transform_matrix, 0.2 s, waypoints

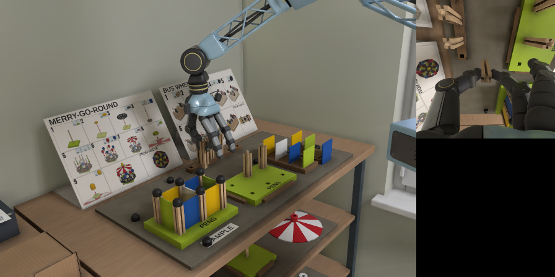R 762 393 137, -3 -2 -100, -92 -39 3, 12, tips 0 -18 174, 30 97 175, 0 17 177, -30 97 175. Camera -377 849 627, 86 -36 -36, -40 -91 -5
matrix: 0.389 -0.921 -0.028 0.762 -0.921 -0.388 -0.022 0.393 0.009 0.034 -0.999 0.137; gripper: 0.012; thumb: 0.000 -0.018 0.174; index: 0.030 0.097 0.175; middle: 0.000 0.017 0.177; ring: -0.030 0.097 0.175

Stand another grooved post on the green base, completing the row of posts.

matrix: 0.388 -0.921 -0.038 0.707 -0.922 -0.388 -0.022 0.376 0.006 0.044 -0.999 0.138; gripper: 0.000; thumb: 0.000 0.013 0.158; index: 0.030 0.095 0.176; middle: 0.000 -0.029 0.147; ring: -0.030 0.095 0.176
